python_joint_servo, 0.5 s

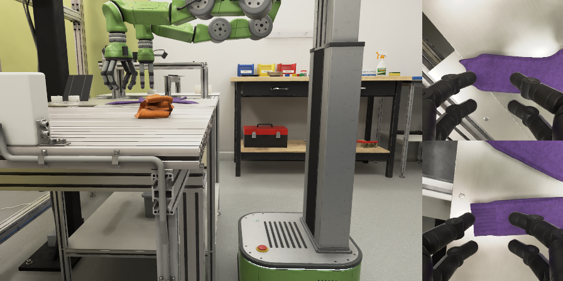R joints -10 23 50 29 134 128 40, 618 -107 865, 0 0 -100, -25 97 0, 36, tips 19 -27 147, 18 26 146, -18 26 147, -18 -26 146. L joints -9 40 40 15 38 -115 100, 663 105 865, 0 0 -100, -61 -79 0, 37, tips 19 26 146, 18 -26 147, -18 -26 146, -18 27 146. Torso joints 673. Base. Camera 275 1265 891, 5 -98 -19, -100 -5 -1
right.servo_j([-0.169, 0.399, 0.873, 0.514, 2.343, 2.233, 0.689])
right.gripper.move(0.036)
right.move_thumb(0.019, -0.027, 0.147)
right.move_index(0.018, 0.026, 0.146)
right.move_middle(-0.018, 0.026, 0.147)
right.move_ring(-0.018, -0.026, 0.146)
left.servo_j([-0.158, 0.692, 0.691, 0.260, 0.668, -2.011, 1.741])
left.gripper.move(0.037)
left.move_thumb(0.019, 0.026, 0.146)
left.move_index(0.018, -0.026, 0.147)
left.move_middle(-0.018, -0.026, 0.146)
left.move_ring(-0.018, 0.027, 0.146)
torso.move(0.673)
base.move(0.000, 0.000, 0.000)

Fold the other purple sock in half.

right.servo_j([-0.167, 0.408, 0.780, 0.494, 2.447, 2.063, 0.775])
left.servo_j([-0.172, 0.704, 0.640, 0.304, 0.671, -2.018, 1.754])
left.move_thumb(0.019, 0.027, 0.147)
left.move_index(0.018, -0.027, 0.146)
